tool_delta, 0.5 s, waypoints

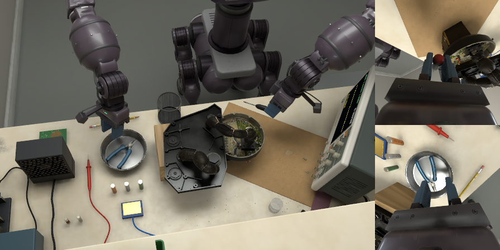R -203 1027 610, -11 95 -29, -75 11 65, 35. L 301 997 679, -34 94 -8, -52 -26 -82, 22. Camera 1138, 3 85 52, 100 -3 0

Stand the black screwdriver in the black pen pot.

R502585503493449548500 L438575469481513568478
